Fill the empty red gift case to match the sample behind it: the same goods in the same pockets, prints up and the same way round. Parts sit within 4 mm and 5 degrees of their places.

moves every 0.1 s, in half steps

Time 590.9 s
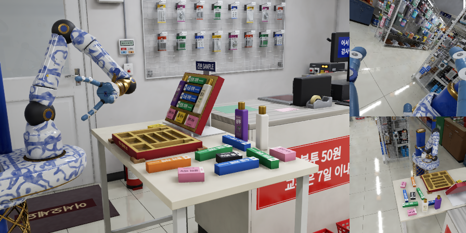C511 R427542542462507408408502539142t500418647i571541647m429541647e391482599

B488452493
B488450494
B488449494
B487448493
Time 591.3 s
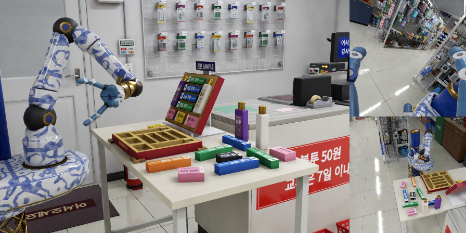C511 R433542523460507409408502540142t500418647i571541647m429541647e400482578

B487447493
B487445493
B487444493
B486444493
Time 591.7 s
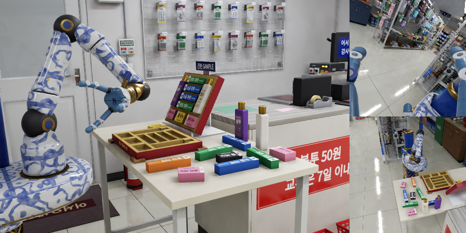C511 R442542495458507410409502542142t500418647i571541647m429541647e409482554

B486444493
B486443492
B486443492
B487444493
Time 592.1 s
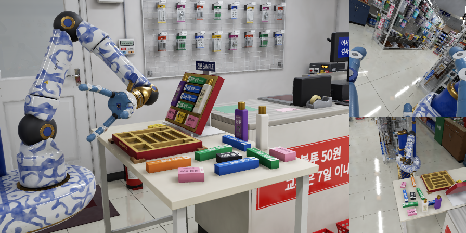C511 R449542469456507411410502545142t500418647i571541647m429541647e417482529

B487444493
B487445493
B486445493
B487447493
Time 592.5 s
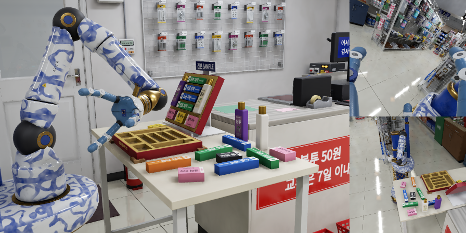C511 R456542444454507412411502546142t500418647i571541647m429541647e425482505

B488449493
B488452494
B488453494
B489454494
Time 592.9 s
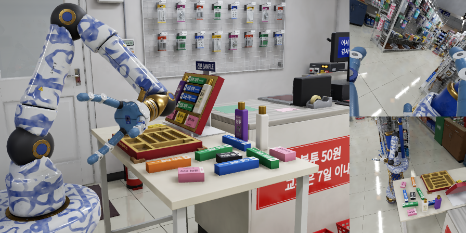C511 R461542422452507413412502548142t500418647i571541647m429541647e432482483

B490457495
B490460495
B491463495
B492465495
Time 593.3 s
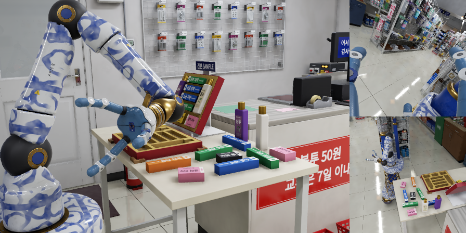C511 R465542404451507413413502549142t500418647i571541647m429541647e437482464

B493469496
B493472497
B494475497
B495478497
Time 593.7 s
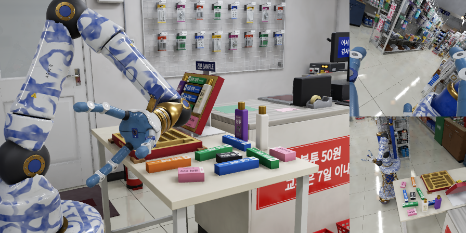C511 R468542392450507414414502550142t500418647i571541647m429541647e441482451

B496482498
B496486498
B497490498
B498493499
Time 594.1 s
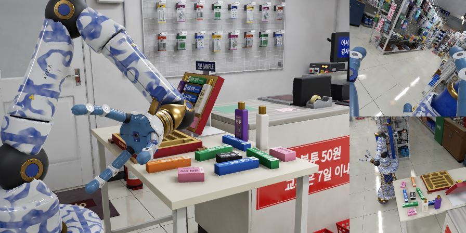C511 R469542386449507414414502551142t500418647i571541647m429541647e442482445

hold
hold
hold
hold
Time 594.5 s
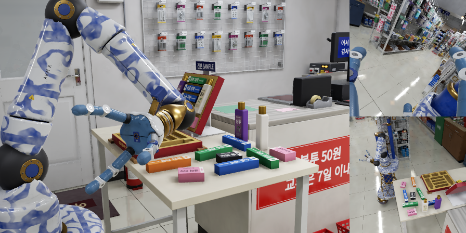C511 R469542385449507414414502551142t500418647i571541647m429541647e443482444

R503514510499496496500t500501500i499500500m501500500
R506530527499488490500t500507500i494497500m506497500
R513536557499476482500t500512500i490494500m510494500
R518534582500468473500t500511500i490494500m509494500
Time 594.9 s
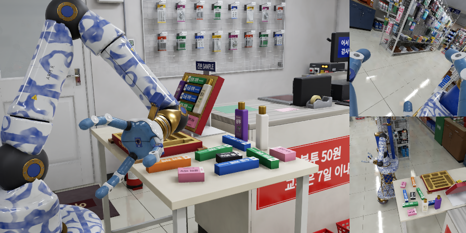C511 R472549394462510408409511539130t500427647i563537647m437537647e442482447

R523530599504460463500t500509499i491495499m509495499
R526526607507456460500t500506500i491495500m509495500
R525522612509456462500t500505500i491494500m510495500
R526520613514458462500t500505500i490494500m510494500
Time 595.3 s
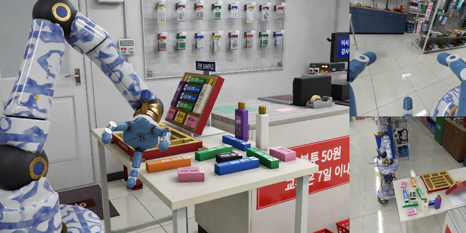C511 R478554417498521402408537510108t500435647i552530647m448530647e433481451

R527518613518458463500t500507500i491495500m509495500
R529516612521458465500t500508500i496498500m504498500
R530516614526458467500t500508500i497498500m503498500
R531516616529458471500t500499500i496498500m504498500
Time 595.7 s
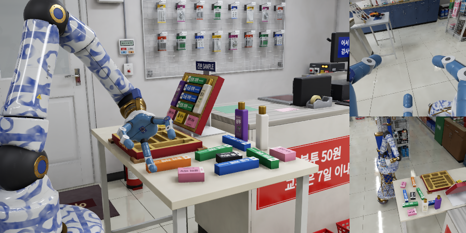C511 R485558439530531410418557493093t500443647i546527647m454527647e427481453

R531516616532460474500t500509500i482489498m518489498
R532516616532460476500t500501500i499500500m500499500
R532516614535462479500t500501500i502501500m498501500
R532516614537462485500t500500499i509505501m491505501
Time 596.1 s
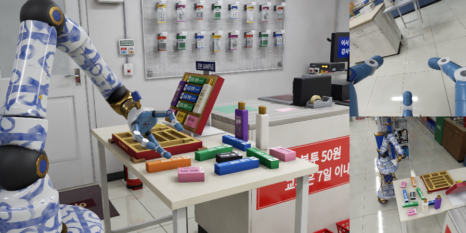C511 R493562468562544435434574487084t500446647i542524647m458524647e424481455

R534518615538462489500t500501500i505503500m496503500e487502506
R534520613537464491500t500502500
R533522611538464495500
R536526612540464501500
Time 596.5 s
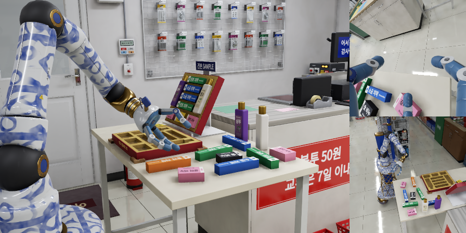C511 R500567490576553462440580491088t500448647i545526647m455526647e423482458

R535532611537466504500
R534538607535468506500
R531544589529474508500
R524546568521478508500
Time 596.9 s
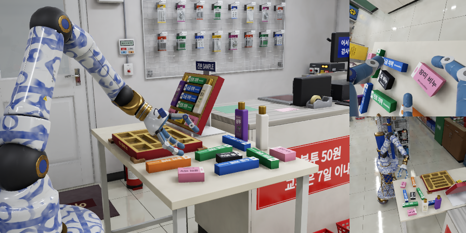C511 R506576513578562492438578498088t500448647i545526647m455526647e426486464

R516544545514486506500
R509536522509492502500
R504520507
hold
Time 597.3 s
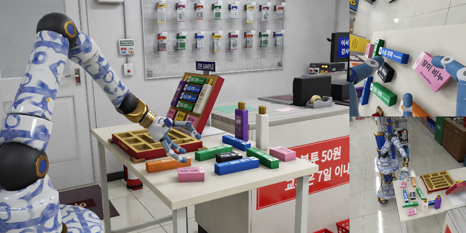C511 R508583520577564501436577498088t500448647i545526647m455526647e427489468

hold
hold
hold
R509520495501498502500
R516542491
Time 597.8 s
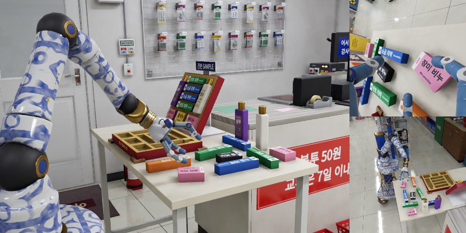C511 R508584520577564502436577498088t500448647i545526647m455526647e428489469

R518548490
R514542492500498500500
R511534495
R508528498
